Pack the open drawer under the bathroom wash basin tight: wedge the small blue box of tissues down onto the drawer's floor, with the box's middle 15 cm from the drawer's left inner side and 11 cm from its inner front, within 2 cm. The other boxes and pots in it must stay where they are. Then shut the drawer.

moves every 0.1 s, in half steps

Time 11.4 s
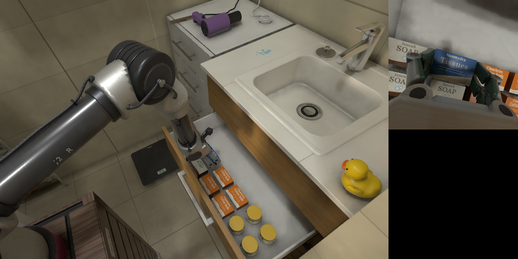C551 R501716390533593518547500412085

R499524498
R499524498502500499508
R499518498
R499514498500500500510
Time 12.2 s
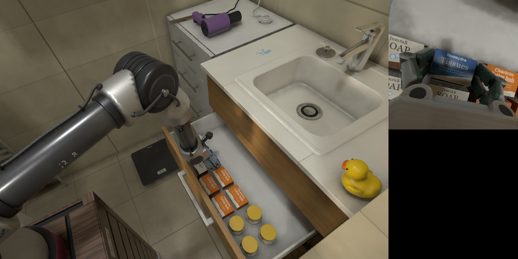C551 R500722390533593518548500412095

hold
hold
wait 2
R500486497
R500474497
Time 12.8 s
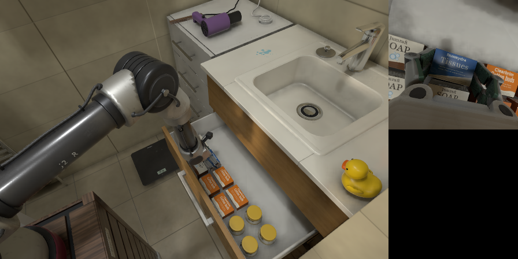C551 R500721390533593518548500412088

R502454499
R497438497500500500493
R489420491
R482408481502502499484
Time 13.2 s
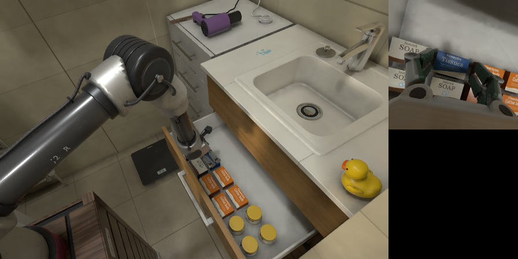C551 R500710389533593519548501412088

R474400475502502496500
R470398470502500496484
R462402464500500497500
R457410455499500496487
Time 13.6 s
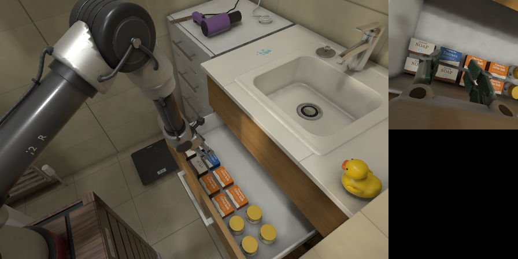C551 R493689383535591520547501412061

R445428444498500494500
R436446433496500495487
R429470424495500497500
R425488420492500496488
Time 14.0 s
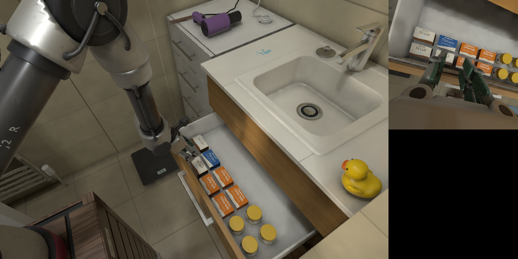C551 R483678372538591519548498412038

R423500418492500496500
R425508420492500496492
R435534429492500496500
R448562444495500497500
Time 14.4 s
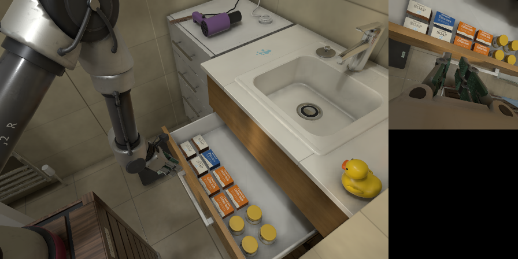C551 R466681354541590514548492413020

R469586466
R484596484
R495590494
R497574497
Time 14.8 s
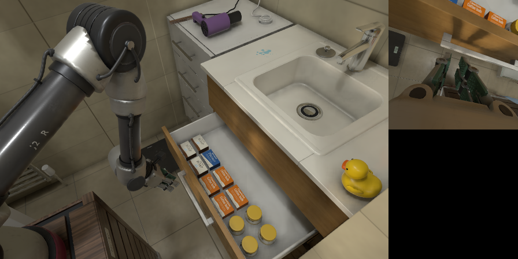C551 R462701350541590512547490412020

R499548498500500500500
R499528498
R499510498
hold
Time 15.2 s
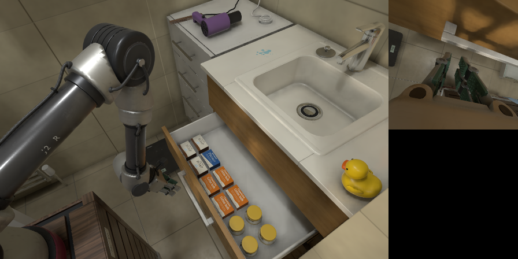C551 R461709350542590512547490412020

hold
R507496502
R516498507
R526498512
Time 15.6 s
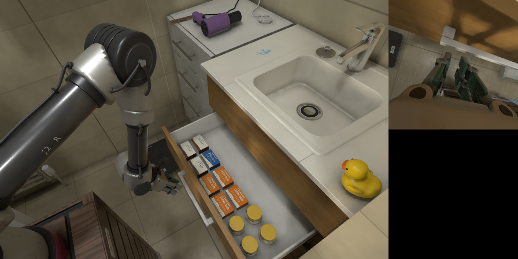C551 R464709351541590512547490412020

R533496517
R545494522
R564494533
R575494539
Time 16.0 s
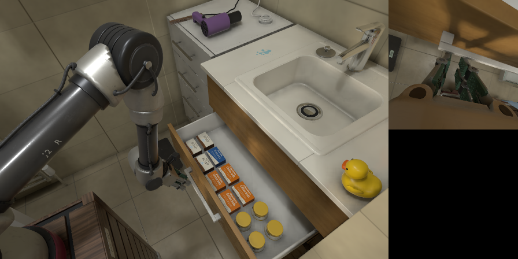C551 R474709357541591512547490412020

R579494541500500497500
R580492543
R580492543
R579492541
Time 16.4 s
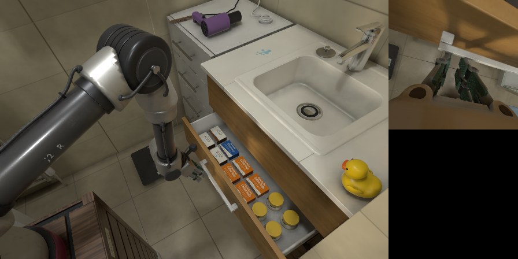C551 R490709365541591511547490412020

R579492541
R579492541
R579492541
R576492541
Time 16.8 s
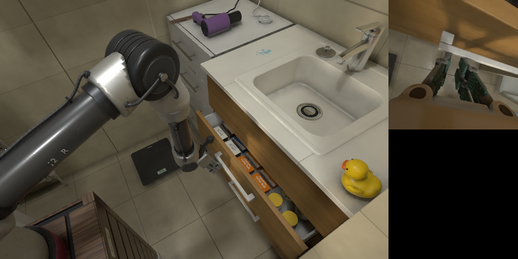C551 R506709374541591511547490412020

R572492539
R561492532
R548492523
R531494516
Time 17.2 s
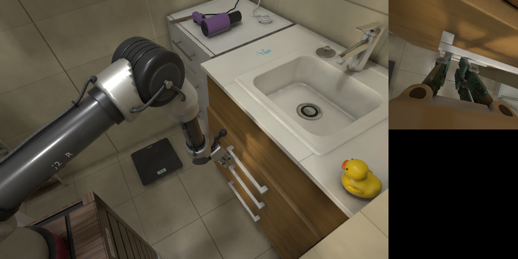C551 R518709381541590512547490412020

R521494509
R508496504
hold
R499498498500500500500
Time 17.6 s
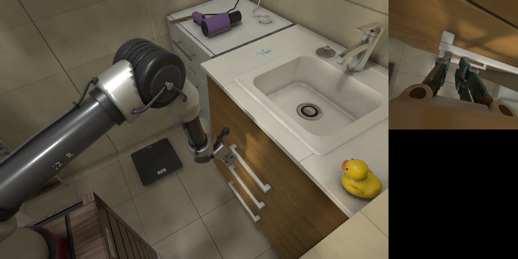C551 R520708382542590512547490412020

hold
hold
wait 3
R497496497
hold
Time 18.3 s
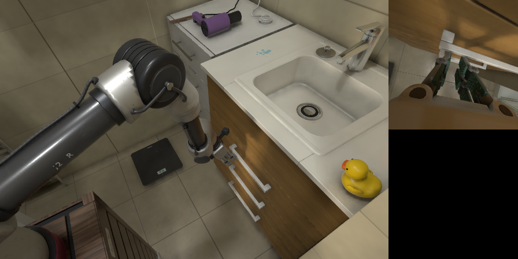C551 R520709381542590512547490412020

hold
hold
R491496495
R478496487500500500506
R459492477
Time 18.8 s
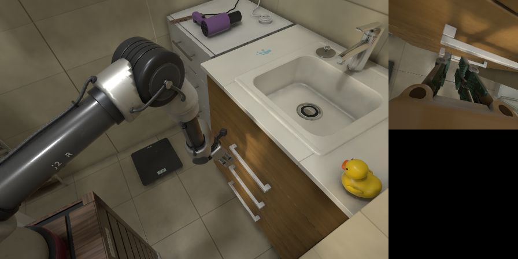C551 R517708380542590512547489412020

R445484468500500500540
R436458465500500500540
R434436464500500500540
R443428469500500500540
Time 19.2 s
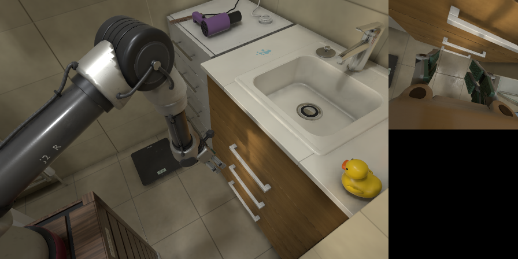C551 R504699373542590512547490412072

R455436475500500500540
R469454482498500501532
R483470489
R492486494
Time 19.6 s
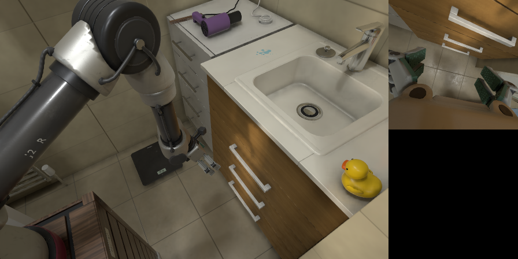C551 R498691370542590512547489413111

R497492497
hold
hold
hold
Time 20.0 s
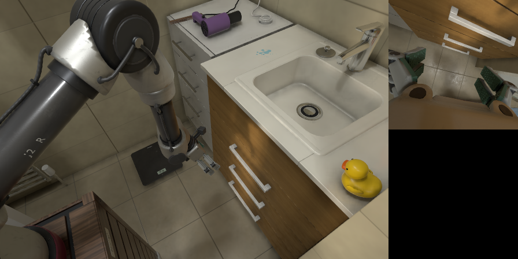C551 R498691370542590512547489413111

hold
hold
hold
hold
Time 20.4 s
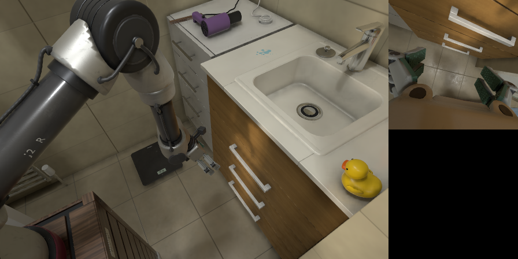C551 R498691370542590511547489413111

done
